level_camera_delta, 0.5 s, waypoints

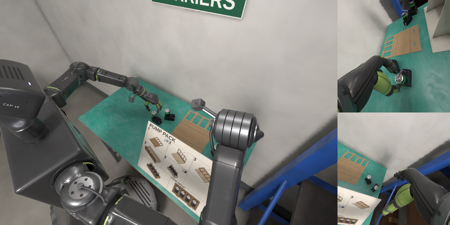R 175 438 246, 0 100 0, 74 0 68, 96, tips 15 -12 123, 21 106 124, 4 106 125, -13 107 122, -28 104 102. L -138 762 678, -1 100 -1, -99 -1 12, 43, tips 15 -18 124, 24 -76 125, 6 -76 125, -10 -40 66, -21 -39 60. Base. Camera 1675, -4 76 65, 100 5 0

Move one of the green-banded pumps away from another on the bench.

R500500500 L500536500500500500489t500494500i500507500m500507500r500500500l499500500
